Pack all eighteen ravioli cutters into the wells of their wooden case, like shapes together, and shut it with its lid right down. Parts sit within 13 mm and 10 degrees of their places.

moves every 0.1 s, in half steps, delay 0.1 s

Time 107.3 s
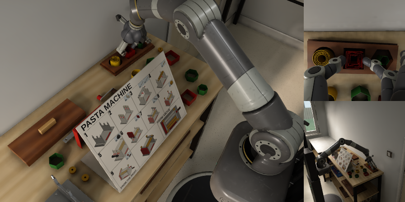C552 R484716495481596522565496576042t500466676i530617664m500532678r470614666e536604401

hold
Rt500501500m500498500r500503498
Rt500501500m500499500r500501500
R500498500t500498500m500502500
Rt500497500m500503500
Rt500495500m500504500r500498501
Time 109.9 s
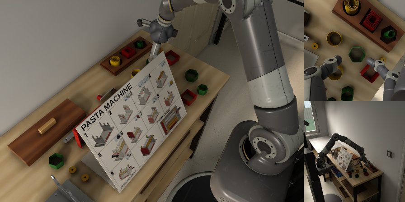C552 R515702474481598507513496599064t500455676i530625657m500543678r470622659e558580394

R558498457500466496500
R560498456500466496500
R560498456500466496500
R559498454500466496500
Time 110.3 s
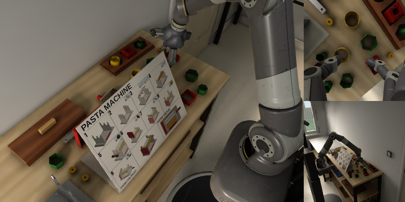C552 R528701464483598503486495599064t500455676i530625657m500543678r470622659e567574389

R556500453500466496500
R555500452499466494500
R552502451499466494500
R547504450501466494500
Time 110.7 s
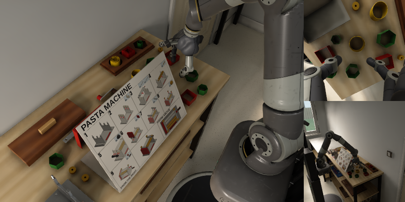C552 R541701454486599499460495592064t500455676i530625657m500543678r470622659e575569384

R543506448503466493500
R535508443504466491500
R527514438504468491500
R517522440505470490500
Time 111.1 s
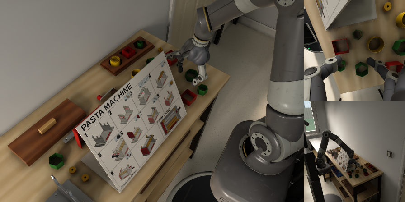C552 R550703441491600499437495577064t500455676i530625657m500543678r470622659e580565376

R510528449505476490500
R506532461505482492500
R503534479502490496500
R502526492
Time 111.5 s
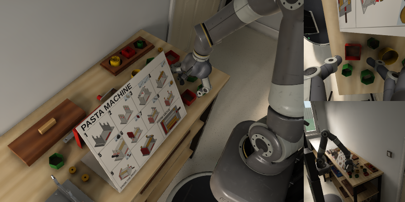C552 R552709431497600502424496565064t500455676i530625657m500543678r470622659e581564372

R499512498
hold
hold
hold
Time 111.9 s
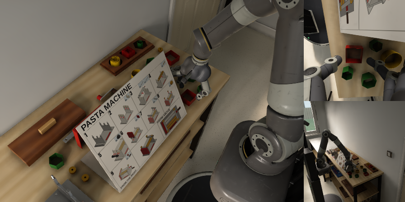C552 R552712431497600502424497565064t500455676i530625657m500543678r470622659e579565374

R500508500
R499518498502498499500
R499524498
R500522500
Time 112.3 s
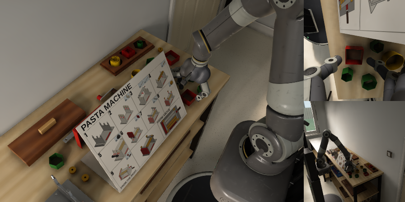C552 R552714430498600503424497565064t500455676i530625657m500543678r470622659e578565375

R501518502
R500514500
hold
R500502500
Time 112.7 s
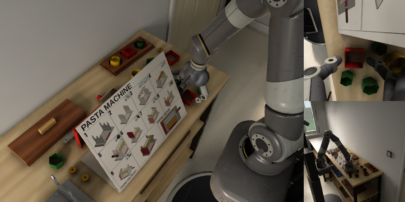C552 R552718430498600503424497565064t500455676i530625657m500543678r470622659e576567378

hold
hold
Rt500508500m500492500r500502498
Rt500502500i500499501m500497500
Rt500502500i500497503m500497500r500500499
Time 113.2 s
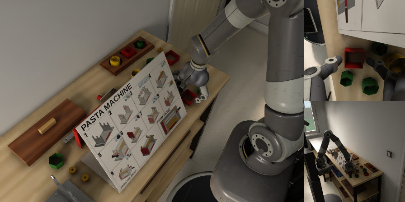C552 R552718430498600503424496565059t500458676i530625657m500540678r470622660e576567379

Rt500505500i500500499m500495500r500503497
Rt500505500i500501499
Rm500495500
Rt500505500m500496500
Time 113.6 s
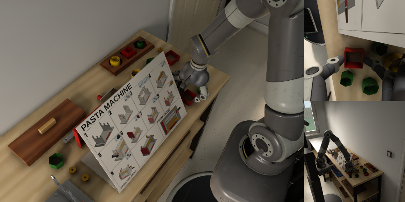C552 R552718430498600503424496565050t500461676i530622660m500535678r470620661e576567379

Rt500501499i500501499m500497499r500503497
R500492500i500499501r500501499
R500476500i500498501
R498458501t500502500i500499501r500501499
R498444504500498500500i500499501r500501499
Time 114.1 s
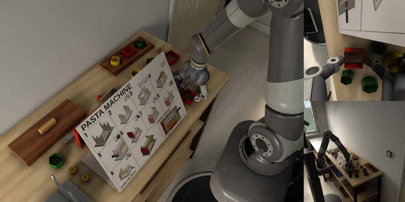C552 R552716431498600503424496565049t500462675i530621660m500534678r470619662e577566377

R495444510500492500500i500496503
R488456519498484501500i500498501
R482472532498476501500
R476482541498470501500i500498501m500497500
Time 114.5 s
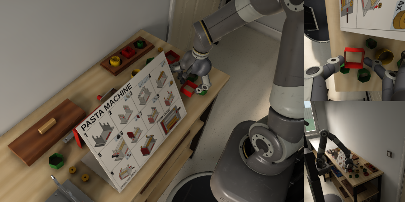C552 R550704433497600503420496559049t500462676i530617663m500535678r470616664e581563370

R472486546500466500500
R470490547500466500500
R467492546498466501500
R466492547499466503500
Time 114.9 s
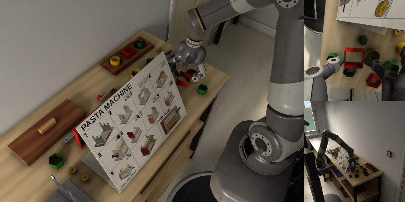C552 R544701442496600501407496538049t500462676i530616664m500535678r470616664e579565376

R464494548501466502500
R461494548501466502500
R455494549501464502500
R453496550500464500500
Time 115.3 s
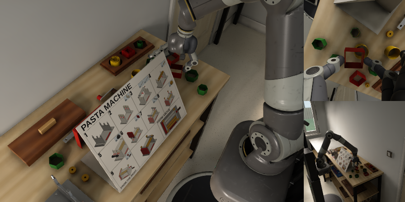C552 R536699453495600499401495511049t500462676i530616664m500535678r470616664e576569384

R449498551500466500500
R443498552503466501500
R438498552503466501500
R436498552502466499500
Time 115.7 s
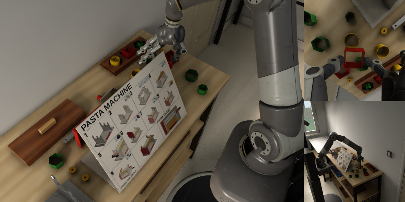C552 R525699465496600498401495484049t500462676i530616664m500535678r470616664e570576394

R432500554502466499500
R430502553501466502500
R428502554501464502500
R428502554503464501500
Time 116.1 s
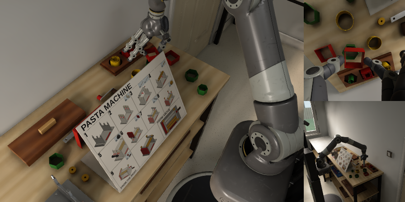C552 R510698476497600497409496458049t500462676i530616664m500535678r470616664e563587405

R425504554503466501500
R425506554503468501500
R432512549503470501500
R445520541503476501500
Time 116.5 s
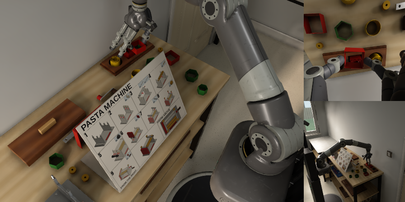C552 R493699489498600497424496435049t500462676i530616664m500535678r470616664e553604415

R461526529503482501500
R479530515501490502500
R490524506501496502500
R498510504
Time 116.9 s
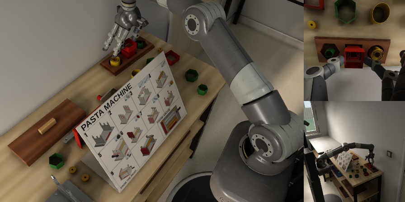C552 R484704495498600497434496425049t500462676i530616664m500535678r470616664e546620420

hold
hold
hold
R500504500
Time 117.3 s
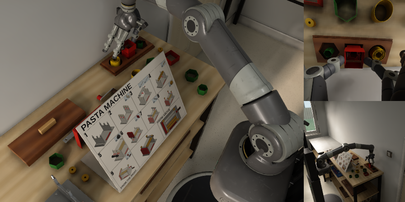C552 R484706495498600497435496424049t500462676i530616664m500535678r470616664e545621421

R500508500501500502500
R500510500
R500510500
R500514500
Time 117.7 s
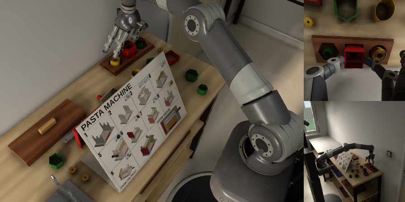C552 R484708496497600498435496424049t500462676i530616664m500535678r470616664e546620421

R500516500
R500518500
R500520500
R500522500
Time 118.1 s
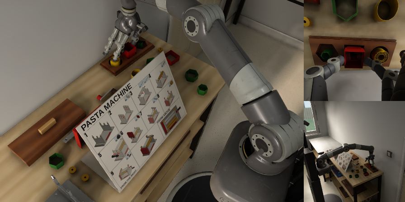C552 R484711496497600498435496424049t500462676i530616664m500535678r470616664e546622421

R500522500
R500516500
R500508500
hold
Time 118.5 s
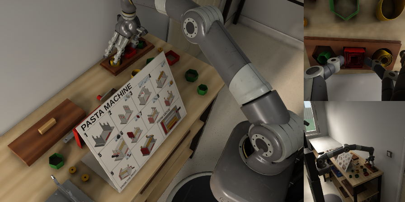C552 R484716496497600498435496424049t500462676i530616664m500535678r470616664e545624422

hold
hold
Rt500501500m500498500r500502499
Rt500499500m500499500r500501500
R500498500t500498500m500502500
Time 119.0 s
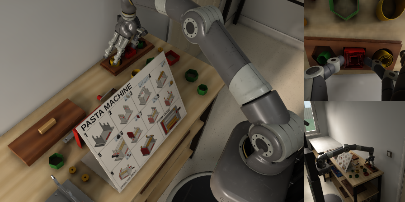C552 R484716496497600498435496424049t500462676i530616664m500535678r470617664e546624422

Rt500497500m500503500
Rt500496500m500505500
Rt500491500i500503498m500509500r500502498
Ri500506496m500509500r500505495
Ri500507495r500506495
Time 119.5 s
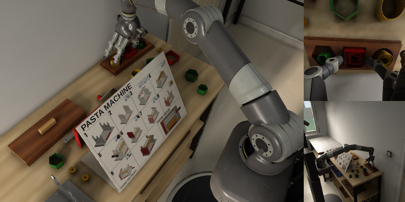C552 R484716496497600498435496424061t500456676i530617663m500541678r470616665e546624422

Ri500505496r500509492
Ri500503497
R499492498r500505496
R499480498i500502498r500505496
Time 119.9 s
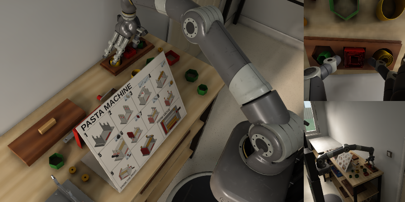C552 R484716496497600498435496424070t500452676i530623659m500546678r470620661e546624422

R502466499i500504496
R507454500r500502498
R519454500
R536466497499502498500r500502498
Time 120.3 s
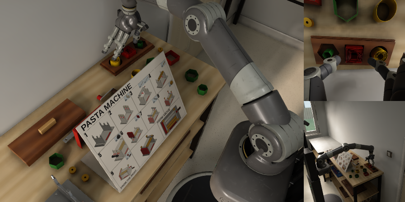C552 R485707496497600498435496424070t500452676i530622660m500546678r470623658e546620421

R555482494499504498500
R572492495500504500500
R586496494500504500500
R595498493499504498500
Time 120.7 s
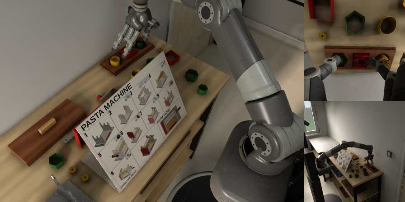C552 R498704495497600498433497426070t500452676i530622660m500546678r470623659e554608419

R597500494497504499500
R599502493498506501500
R595504493500506500500
R588506494499504498500
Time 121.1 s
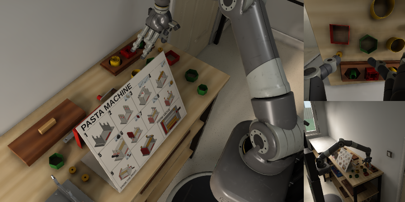C552 R520704493497600498430496429070t500452676i530622660m500546678r470623659e567597417

R572512495499504498500
R554520497
R536526497
R516530499
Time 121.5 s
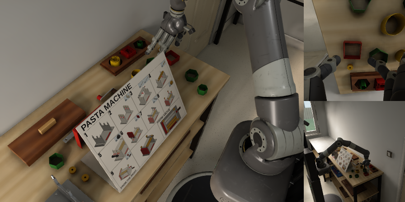C552 R534708492497600498429496430071t500452676i530622660m500546678r470623659e575592415

R504524500
R500512500
hold
hold
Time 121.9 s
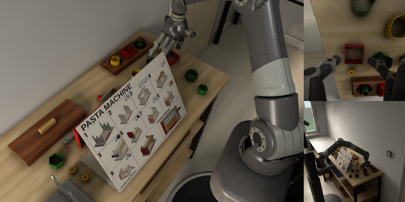C552 R536712492497600498428496430071t500452676i530622660m500546678r470623659e575593416

hold
R502508499
R501516497499502498500
R499522498
R500522500500500500500
